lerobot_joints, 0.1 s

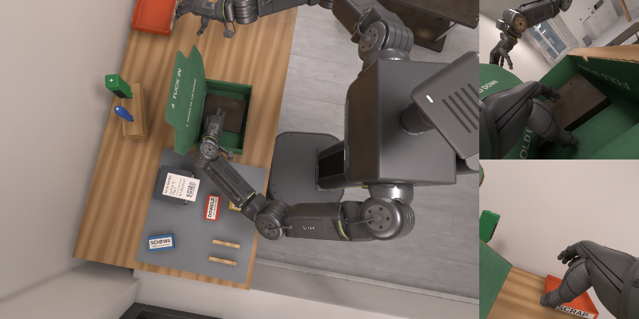R joints 19 61 -22 108 14 -41 70, 603 -363 1024, 58 13 -80, 79 -32 52, 68, tips 13 -1 104, 18 80 106, 4 80 106, -11 80 102, -23 78 91. L joints 44 11 -57 67 90 -60 -67, 489 -83 850, -5 -30 -95, 10 95 -30, 73, tips 12 3 104, 20 -83 105, 5 -83 105, -8 -34 55, -18 -33 49. Torso joints 771. Base. Camera 420 180 1865, -1 -13 -99, -100 -6 2
{"right_j1.pos": 18.8, "right_j2.pos": 60.8, "right_j3.pos": -22.2, "right_j4.pos": 107.8, "right_j5.pos": 14.0, "right_j6.pos": -40.7, "right_j7.pos": 70.5, "right_grip.pos": 85, "right_thumb_x.pos": 12.6, "right_thumb_y.pos": -1.3, "right_thumb_z.pos": 104.4, "right_index_x.pos": 17.6, "right_index_y.pos": 79.9, "right_index_z.pos": 105.8, "right_middle_x.pos": 3.8, "right_middle_y.pos": 79.6, "right_middle_z.pos": 105.5, "right_ring_x.pos": -10.9, "right_ring_y.pos": 80.4, "right_ring_z.pos": 101.8, "right_little_x.pos": -22.6, "right_little_y.pos": 77.8, "right_little_z.pos": 90.6, "left_j1.pos": 43.7, "left_j2.pos": 11.2, "left_j3.pos": -56.6, "left_j4.pos": 67.5, "left_j5.pos": 90.4, "left_j6.pos": -60.2, "left_j7.pos": -67.3, "left_grip.pos": 91, "left_thumb_x.pos": 12.2, "left_thumb_y.pos": 3.0, "left_thumb_z.pos": 104.5, "left_index_x.pos": 19.7, "left_index_y.pos": -82.9, "left_index_z.pos": 105.4, "left_middle_x.pos": 5.4, "left_middle_y.pos": -83.3, "left_middle_z.pos": 104.9, "left_ring_x.pos": -8.5, "left_ring_y.pos": -34.0, "left_ring_z.pos": 55.4, "left_little_x.pos": -18.2, "left_little_y.pos": -33.3, "left_little_z.pos": 49.4, "t1.pos": 770.6, "forward.pos": 0.0, "left.pos": 0.0, "turn_left.pos": 0.0}

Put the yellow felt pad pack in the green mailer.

{"right_j1.pos": 18.8, "right_j2.pos": 60.8, "right_j3.pos": -22.2, "right_j4.pos": 107.8, "right_j5.pos": 14.0, "right_j6.pos": -40.7, "right_j7.pos": 70.5, "right_grip.pos": 85, "right_thumb_x.pos": 12.7, "right_thumb_y.pos": -1.2, "right_thumb_z.pos": 104.4, "right_index_x.pos": 17.5, "right_index_y.pos": 79.9, "right_index_z.pos": 105.8, "right_middle_x.pos": 3.8, "right_middle_y.pos": 79.5, "right_middle_z.pos": 105.5, "right_ring_x.pos": -10.9, "right_ring_y.pos": 80.5, "right_ring_z.pos": 101.7, "right_little_x.pos": -23.8, "right_little_y.pos": 81.1, "right_little_z.pos": 89.3, "left_j1.pos": 45.2, "left_j2.pos": 12.7, "left_j3.pos": -57.1, "left_j4.pos": 71.4, "left_j5.pos": 90.6, "left_j6.pos": -60.7, "left_j7.pos": -63.3, "left_grip.pos": 96, "left_thumb_x.pos": 12.1, "left_thumb_y.pos": 7.0, "left_thumb_z.pos": 104.5, "left_index_x.pos": 19.7, "left_index_y.pos": -84.9, "left_index_z.pos": 105.4, "left_middle_x.pos": 5.4, "left_middle_y.pos": -85.3, "left_middle_z.pos": 104.9, "left_ring_x.pos": -8.5, "left_ring_y.pos": -34.0, "left_ring_z.pos": 55.6, "left_little_x.pos": -18.1, "left_little_y.pos": -33.3, "left_little_z.pos": 49.4, "t1.pos": 770.4, "forward.pos": -0.1, "left.pos": 0.0, "turn_left.pos": 0.0}
